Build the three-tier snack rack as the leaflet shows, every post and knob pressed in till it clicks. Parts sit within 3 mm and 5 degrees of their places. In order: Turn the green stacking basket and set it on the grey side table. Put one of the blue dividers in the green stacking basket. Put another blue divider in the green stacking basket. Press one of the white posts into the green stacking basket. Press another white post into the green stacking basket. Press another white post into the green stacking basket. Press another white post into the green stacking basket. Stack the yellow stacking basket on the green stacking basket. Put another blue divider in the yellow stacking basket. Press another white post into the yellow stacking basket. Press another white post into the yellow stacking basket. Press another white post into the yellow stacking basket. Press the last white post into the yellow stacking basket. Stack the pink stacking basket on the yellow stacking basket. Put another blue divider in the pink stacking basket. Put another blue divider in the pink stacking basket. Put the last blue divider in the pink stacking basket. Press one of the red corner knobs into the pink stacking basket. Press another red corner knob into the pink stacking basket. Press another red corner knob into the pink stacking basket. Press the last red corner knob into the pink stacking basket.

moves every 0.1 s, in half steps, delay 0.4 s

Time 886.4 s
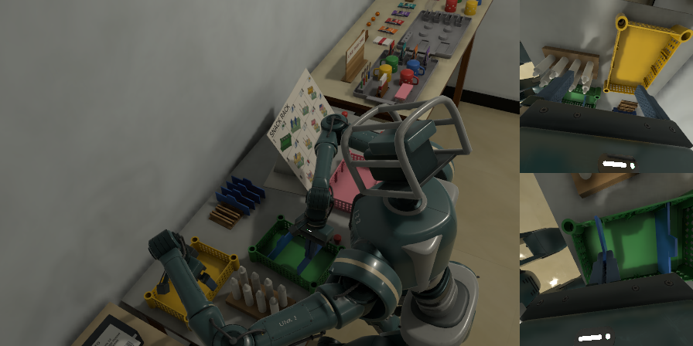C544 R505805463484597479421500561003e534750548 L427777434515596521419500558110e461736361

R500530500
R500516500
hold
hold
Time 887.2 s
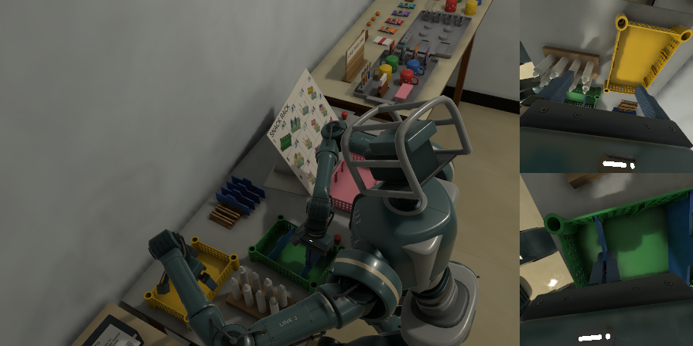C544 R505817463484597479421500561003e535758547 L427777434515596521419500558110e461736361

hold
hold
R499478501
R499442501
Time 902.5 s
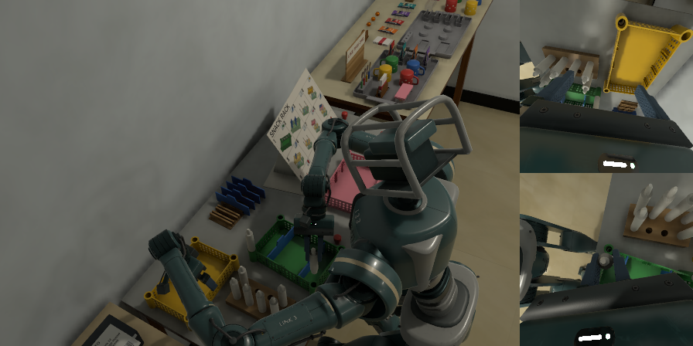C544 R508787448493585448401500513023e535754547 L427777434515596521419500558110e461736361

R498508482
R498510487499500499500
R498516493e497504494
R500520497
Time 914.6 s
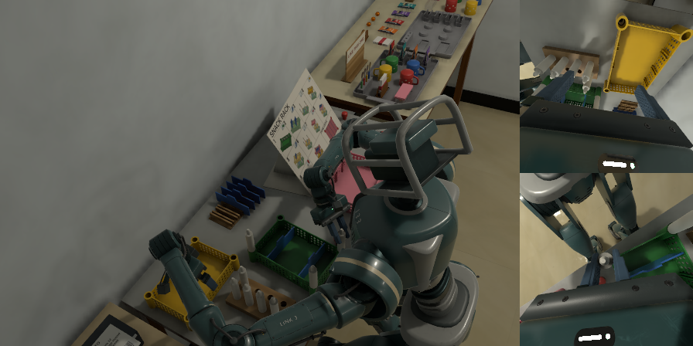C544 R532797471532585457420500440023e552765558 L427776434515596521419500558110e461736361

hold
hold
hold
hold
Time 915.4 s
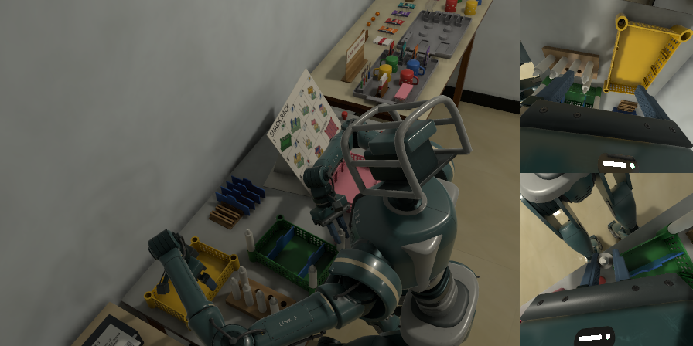C544 R531797471531585458420499440023e552765558 L427776434515596521419500558110e461736361

hold
hold
hold
hold
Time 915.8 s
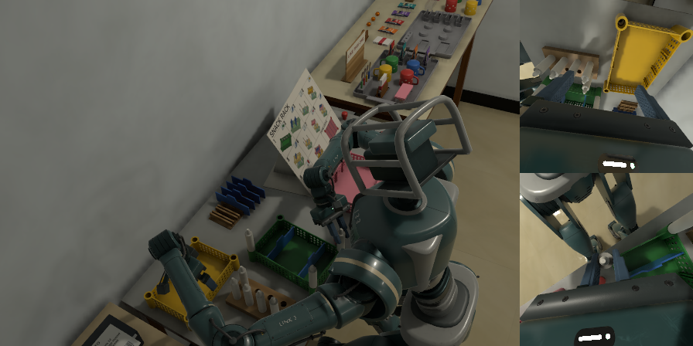C544 R531797471531585458420499440023e552765558 L427777434515596521419500558110e461736361

hold
hold
hold
hold
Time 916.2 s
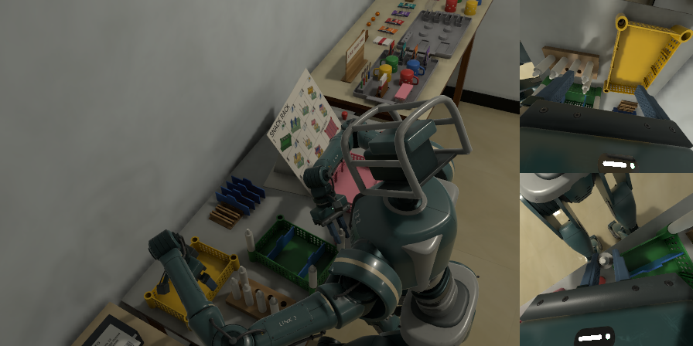C544 R531797471531585458420499440023e552765558 L427777434515596521419500558110e461736361

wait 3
R501494499
R501490499500500497500
hold
R500496500
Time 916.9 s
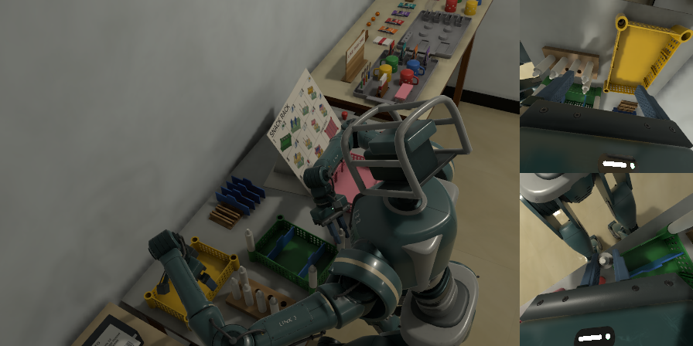C544 R531797471532585458420499440023e552765558 L427777434515596521419500558110e461736361

hold
hold
hold
R499506499
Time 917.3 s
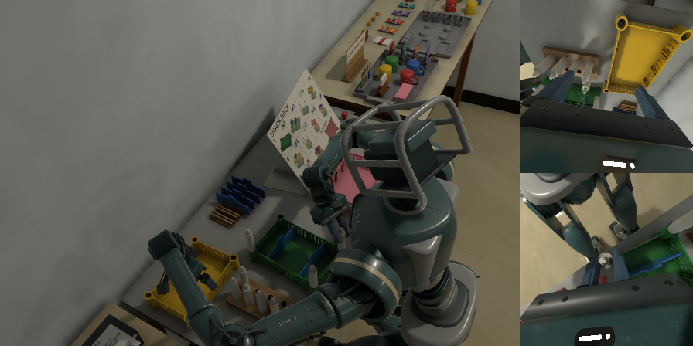C544 R532796471533584458420501440023e551765558 L427777434515596521419500558110e461736361

R499512499500500503511
hold
hold
hold
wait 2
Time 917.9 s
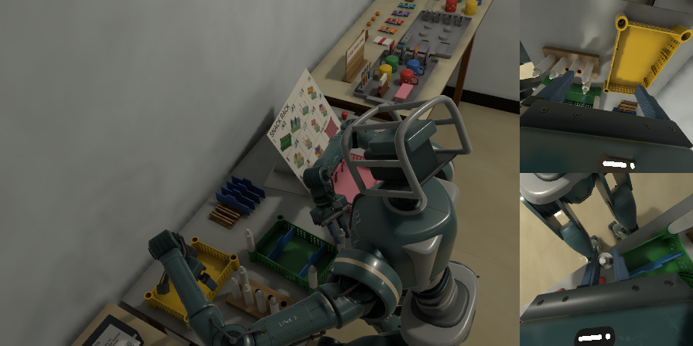C544 R531797471532585458420500440023e552765558 L427777434515596521419500558110e461736361

hold
hold
R500498500 L503500500500502500460
R500482500 L518506501500516500460
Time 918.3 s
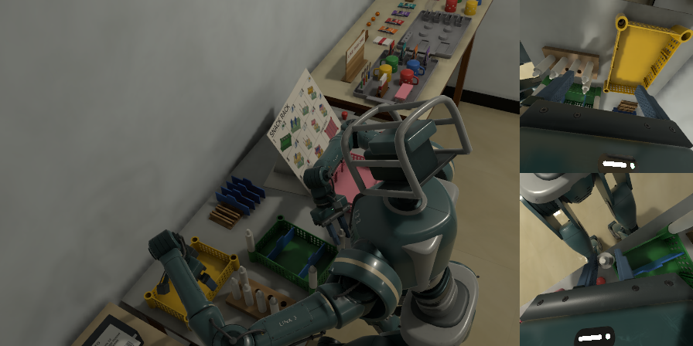C544 R531797471532585458420500440034e552765558 L427777434515596521419500558110e461736361

R500462500 L535514500499530501460
R501446501 L543516501499536501460
R499440507500502500500 L543516501499538501460
R483462539500510500500 L543516501499538501460
R467488578500518497500 L541516500499536501462
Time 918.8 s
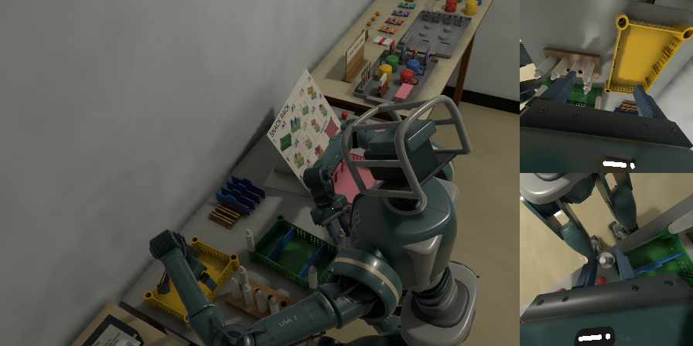C544 R531796471532585458420500440034e551764558 L429777434516596521422500562099e461736360

R463500597499520499500 L543514501499536501500
R465502598500522500500 L543516501499538501500
R475502599500522500500e575486528 L543516501499538501500
R486502601500522500500 L541516500500536500500
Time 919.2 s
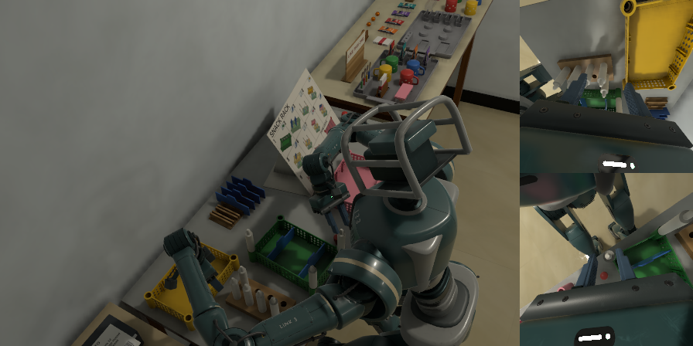C544 R530785474530585457418500442034e552759560 L438781434519597514442499582063e461738360

R503502603503522500500 L541516500500536500500
R516502601501522499500 L540516501499536501500
R526502596500520500500 L538514502499536501500
R532502589500520500500 L537512501499532501500
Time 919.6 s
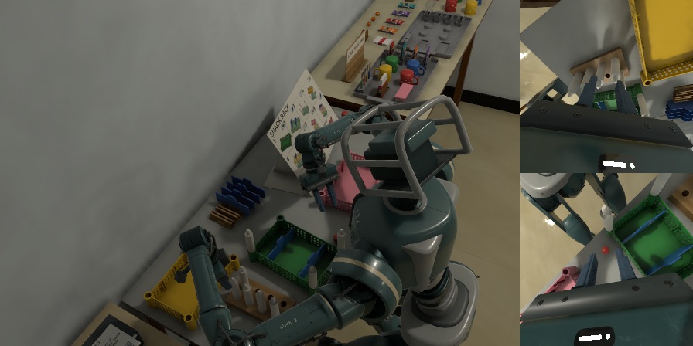C544 R523785496523584451410500457034e568757567 L447784434521598508467500595034e461739359

R530500576500518500500 L523508499500518500500
R524500560503512500500
R513500533503506500500
L499500501500500500500
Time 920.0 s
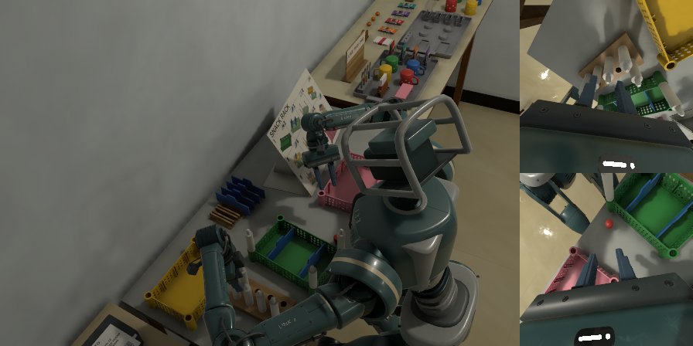C544 R525785519515584448404500472034e588755570 L456788434521598501495500600034e460740360

hold
L500500500
hold
R500500500
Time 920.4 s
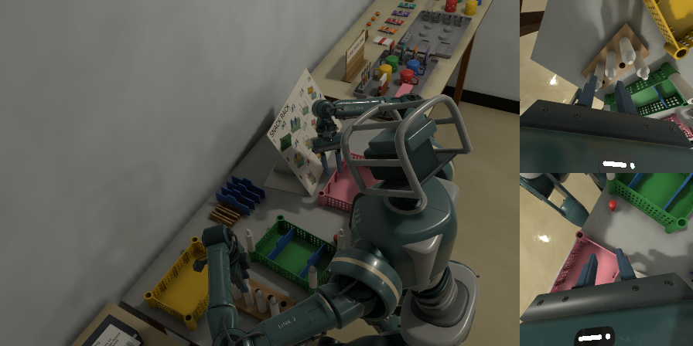C544 R531785532510585448402500482034e599752570 L459789434521598499503500600034e460740360

L500502500
L500518506e499500501
L502536510503498500500e499504501
L500548508
L502554504
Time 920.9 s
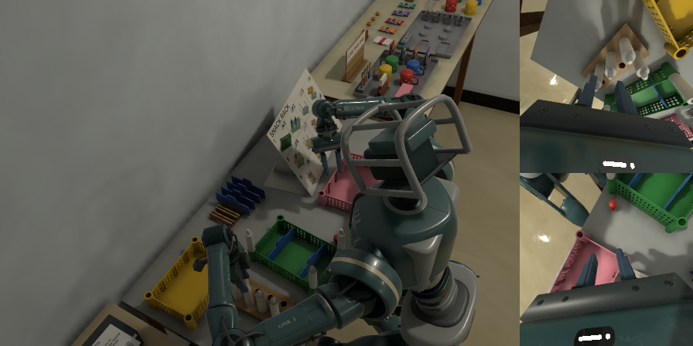C544 R531785532510585448402500482034e599752570 L459789434521598499503500600034e460740360

L501548501
L500536500
L500520500
hold
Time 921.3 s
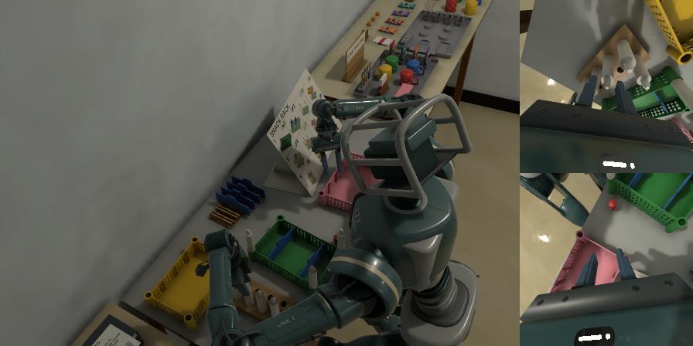C544 R531785532510585448402500482034e599752570 L459797436521598501502499600034e460741361

hold
hold
L500498500500500500466
hold
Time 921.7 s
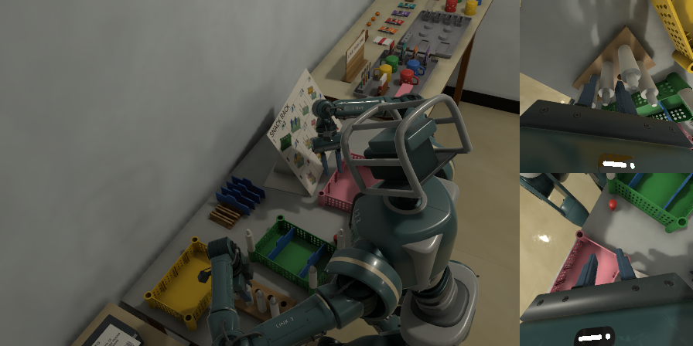C544 R531785532510585448402500482034e599752570 L459804436521598501502499600034e460744361

hold
hold
hold
hold
L500484500
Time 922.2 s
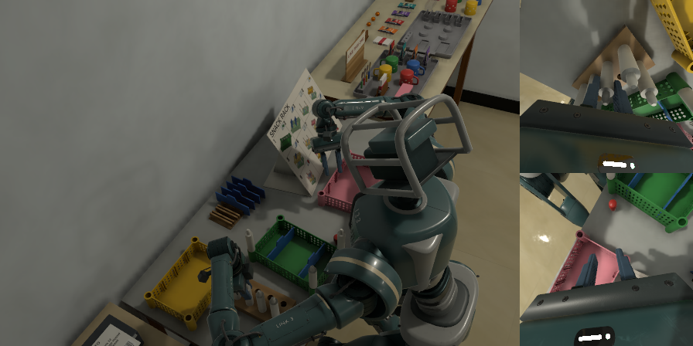C544 R531785532510585448402500482034e599752570 L459804436521598501502499600023e460744361

L500458500
L511440515500498500500
L532442542499496499500
L547454567499496499500e476472559
L555472580500496500500e474478576
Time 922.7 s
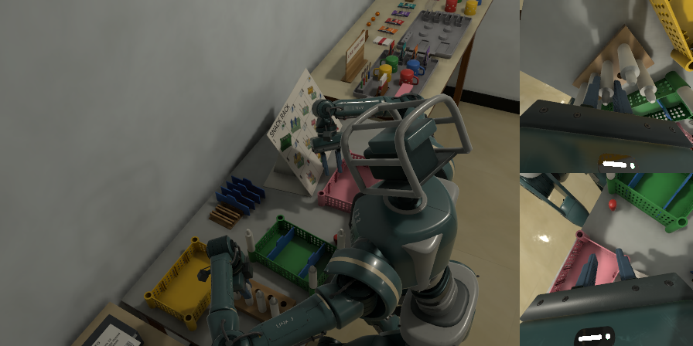C544 R531785532510585448402500482034e599752570 L459801436521598501502499600023e460744361

R500500500 L558482585500494500500e476486583
L556486587500494500500e480486590
L550486591500496500500
L540486596501496501500
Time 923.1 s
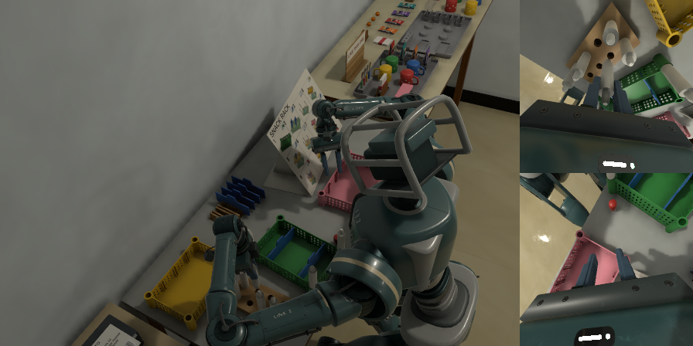C544 R531786532510585448402500482034e599753570 L467790446521598501499499600023e457739368

L530488598501494501500
L519488601500494500500
L511488604500496500500
L504488606501496501500e521490595
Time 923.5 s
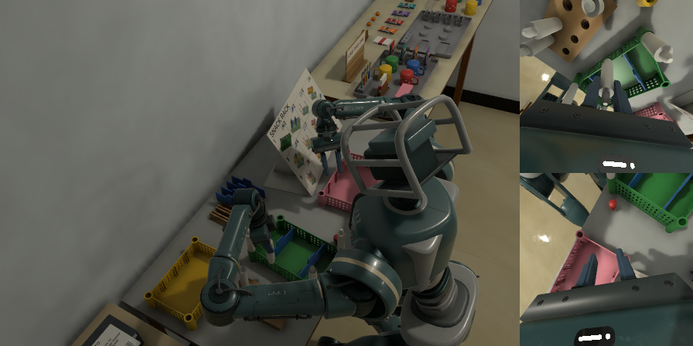C544 R531786532510585448402500482034e599753570 L479787466521598501496500600023e453736389

L498492601501494501500e527490589
L496500591e529498581
L496514572501496501500e526506564
L497526548
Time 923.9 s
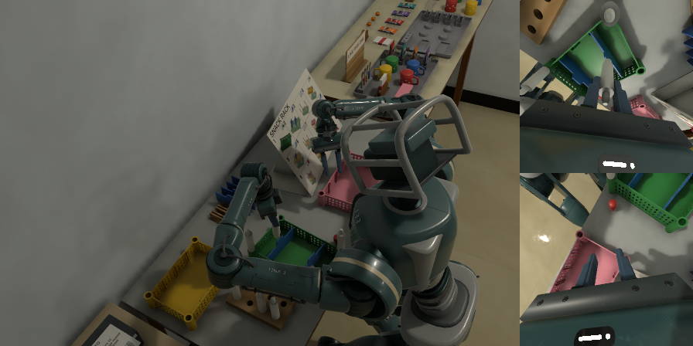C544 R531786532510585448402500482034e599753570 L483784488521598501492501600023e454734412

L497526524
L498514509
hold
hold
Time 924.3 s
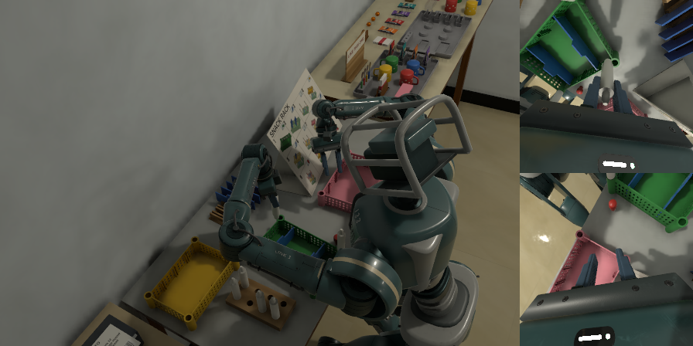C544 R531786532510585448402500482034e599752570 L483785506520598502489501599023e460734430

hold
hold
L506502505501498499500
L513506509
L513510509500498497500
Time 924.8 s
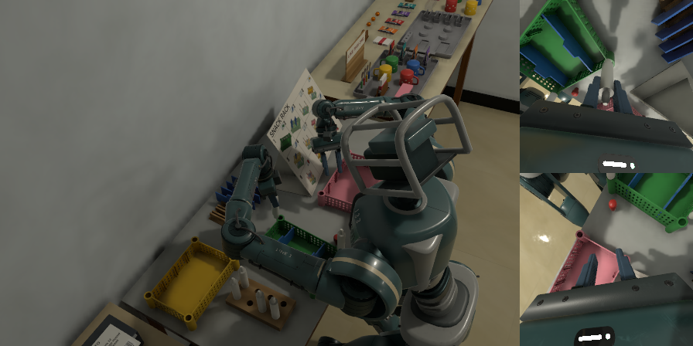C544 R531786532510585448402500482034e599752570 L483788508520598502489500599023e462735432

L510512507
L504516504
L501520501
L500520500
L500518500
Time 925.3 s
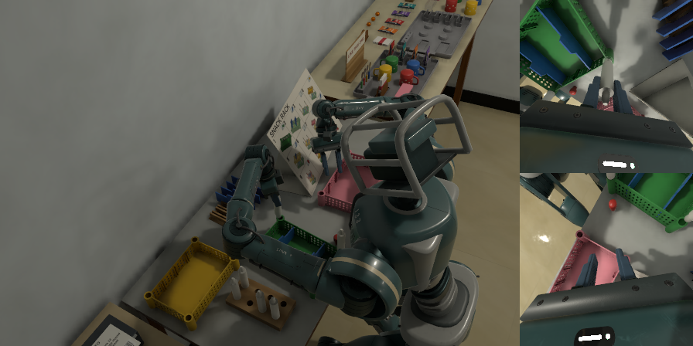C544 R531786532510585448402500482034e599752570 L484789510521598503487500599023e462736433

L500510500
hold
hold
L500508500
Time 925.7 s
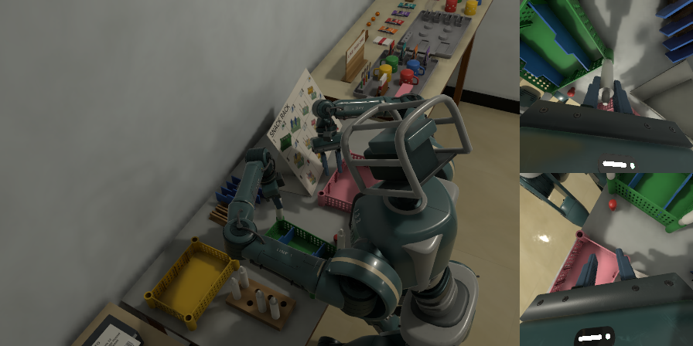C544 R531786532510585448402500482034e599752570 L485793510522598503487500599023e462739434

L500518500
L500520500
L500520500
L500526500
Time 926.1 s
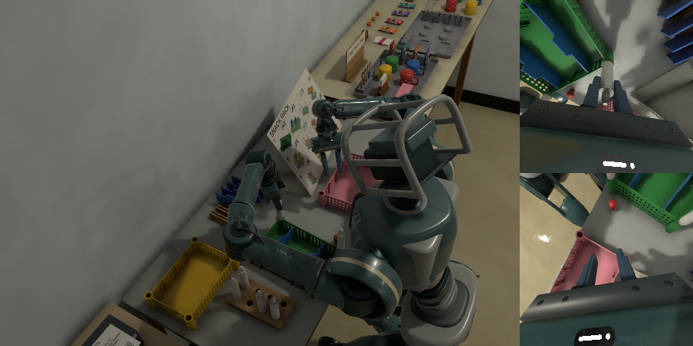C544 R531786532510585448402500482034e599752570 L485794510522598503487500599023e462739434

L500532500500500503500
L500536500
L497542500
hold
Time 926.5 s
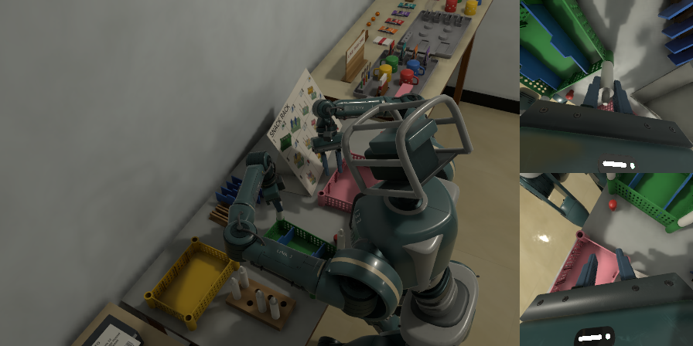C544 R531785531510585448402500482034e599752570 L485796510522598503487499599023e462740434

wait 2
L499526501
L499510501499500499500
L499500501
L500492500
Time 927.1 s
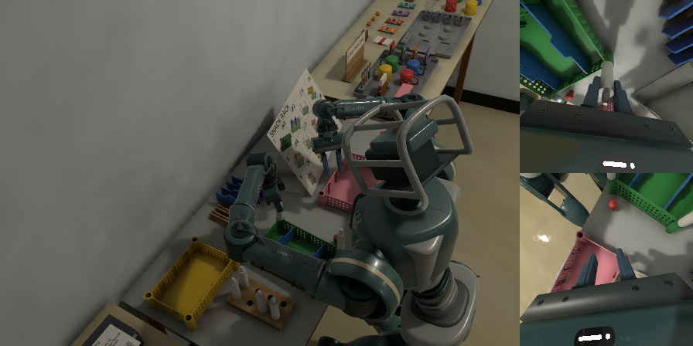C544 R531785531510585448402500482034e599752570 L485796510521598504487499599023e462740434

L501490499
hold
hold
hold
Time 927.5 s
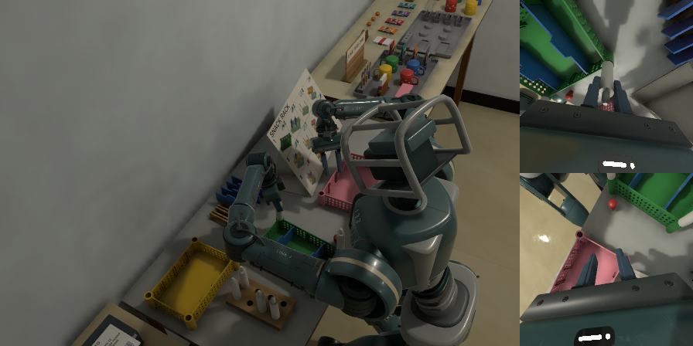C544 R531786532510585448402500482034e599753570 L485796510521598504487499599023e462740434

hold
L499504499
L500508500496500499511
L501508499
hold
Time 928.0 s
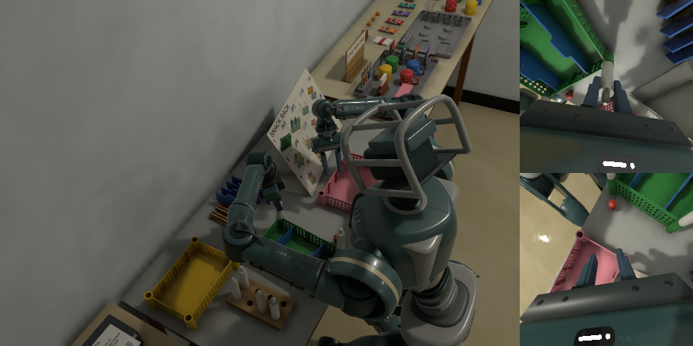C544 R531785532510585448402500482034e599752570 L485795510521598505487498599023e462740433

L500502500500500500500
L500498500
L500482500
L500462500
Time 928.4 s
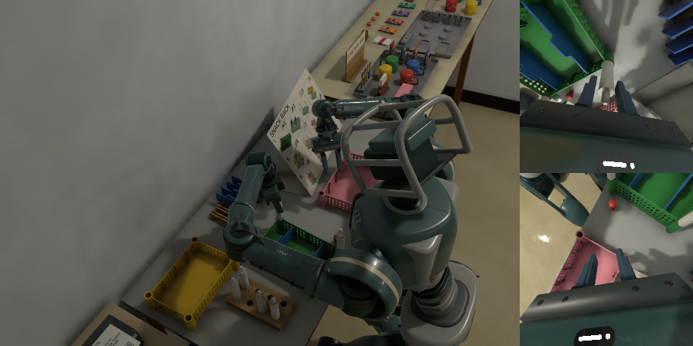C544 R531785532510585448402500482034e599752570 L485796510522598503487500599034e462740434

L500446500
L494442497500502500494
L464466478499512499500
L430496458500522497500
L415512447500528497500
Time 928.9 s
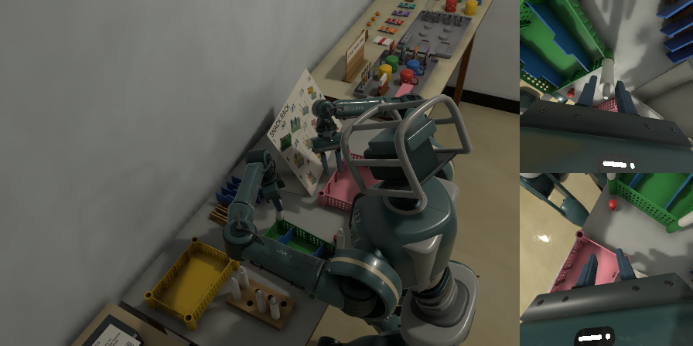C544 R531786532510585448402500482034e599752570 L485792510522598503487499599034e462738434

L415514447500528497500
L415514447499528499500
L415512447499530499500
L415512447499530499500
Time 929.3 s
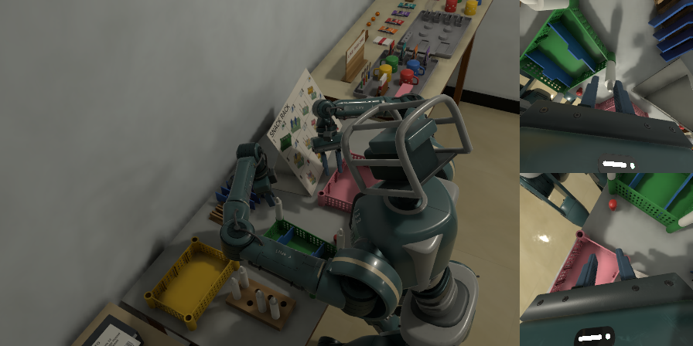C544 R531786532510585448402500482034e599752570 L477785506522597501496500600028e460736430

L415514447499528499500
L418524450499528499500
L424534453499528499500
L439548463500526500500
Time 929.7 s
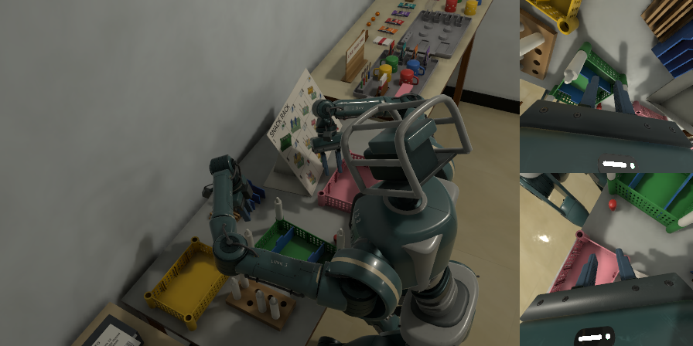C544 R531786532510585448402500482034e599752570 L459787494524597496518500598028e457738422

L456556474500524500500
L477554484500520500500
L490544493500514500500
L496524499500508500500
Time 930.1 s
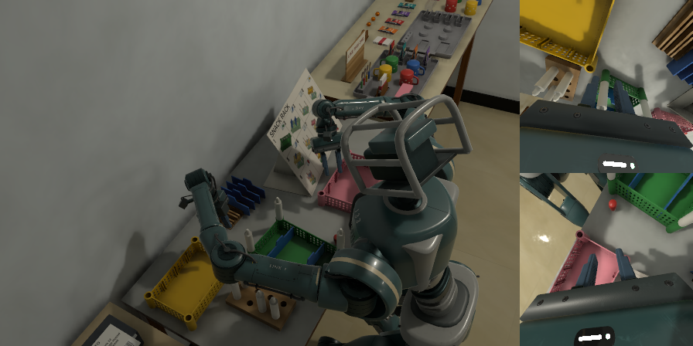C544 R531786532510585448402500482034e599752570 L441793483524597490538500593028e455741419

L500508500
hold
hold
hold
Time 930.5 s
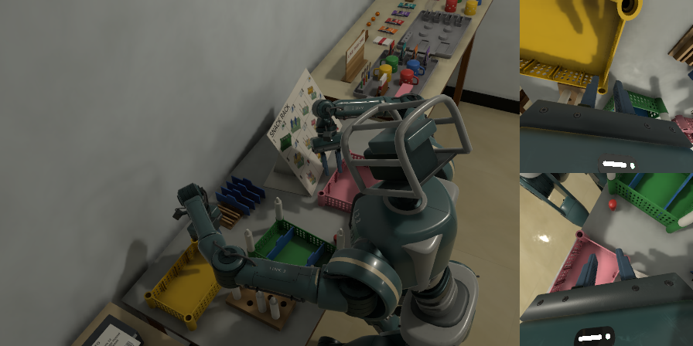C544 R531786532510585448402500482034e599752570 L434804479522597487551500586028e456746419

L500510503
L500520503500498500500
L500516503
hold
hold
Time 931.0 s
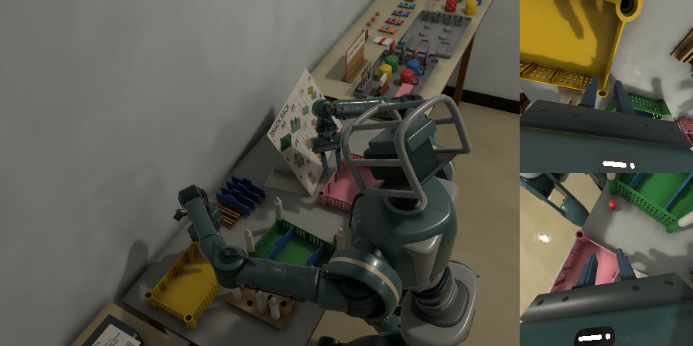C544 R531786532510585448402500482034e599752570 L434805479522597487552500585028e456747419

hold
L500524500
L500546500
L500550500
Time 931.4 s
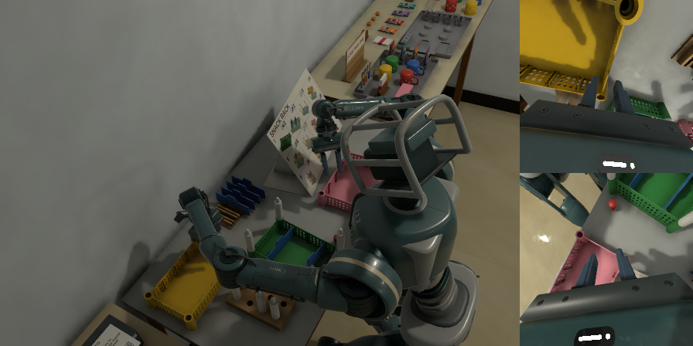C544 R531786532510585448402500482034e599752570 L434807480522597487552500586028e456748420

L500538500
L500520500
hold
hold
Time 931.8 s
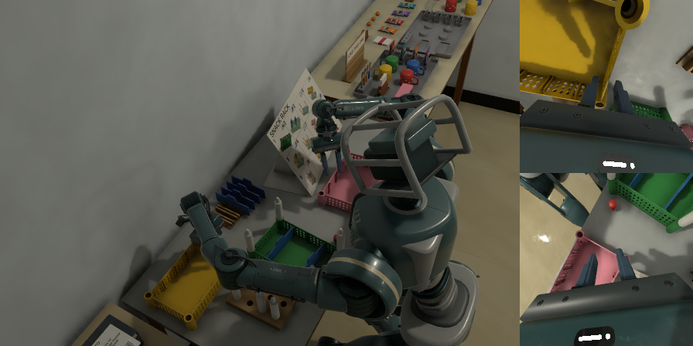C544 R531786532510585448402500482034e599752570 L434814480522597487551500586028e456751421

L500500500500500500472
hold
hold
hold
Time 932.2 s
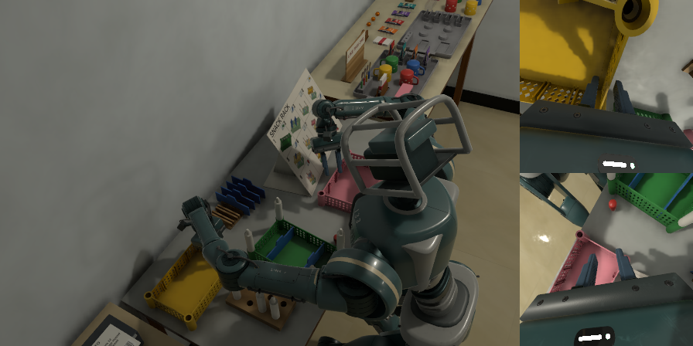C544 R531786532510585448402500482034e599752570 L434818480522597487552500586028e457753421

hold
hold
L500498500
L500488500
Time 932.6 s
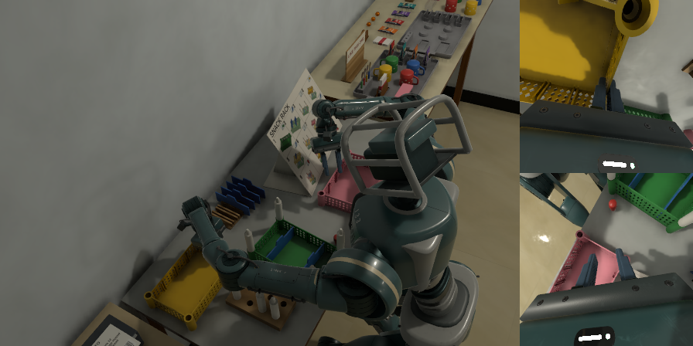C544 R531786532510585448402500482034e599752570 L434818480522597487552500586003e457753421

L500472500500498500500
L500446500499484501500
L499422501499472501500e492456485
L500410503499466501500
L500410503499464501500
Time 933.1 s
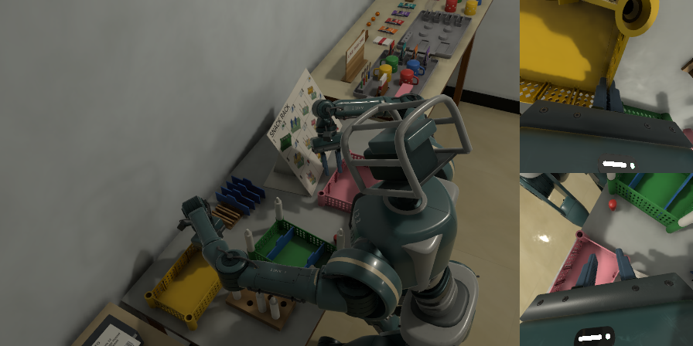C544 R531786532510585448402500482034e599752570 L434817480523597487552499586003e457753421

L500410503497464500500
L499412501497464500500
L501412501499464501500
L503412503499464501500
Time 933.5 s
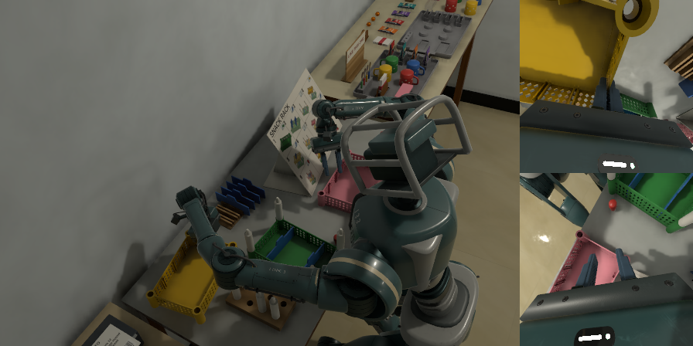C544 R531786532510585448402500482034e599753570 L434802480524597492535499594003e455745418

L504410504499464501500
L512414505499464501500
L530424509500466500500
L549436512499466499500
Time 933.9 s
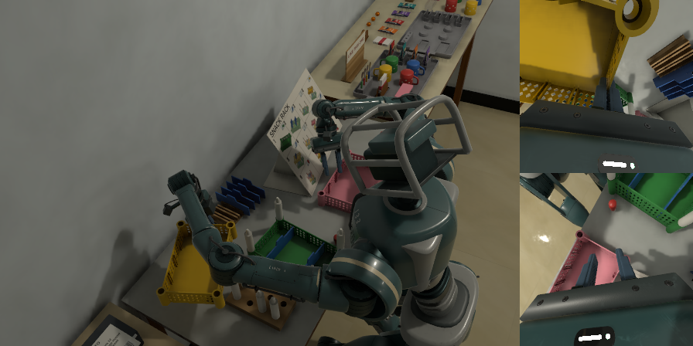C544 R531786532510585448402500482034e599753570 L434783481526597499507500600003e455736415

L567458515497464500500
L579480518497464500500e500480479
L583498519499464499500e500486479
L586508519499464499500e501490482
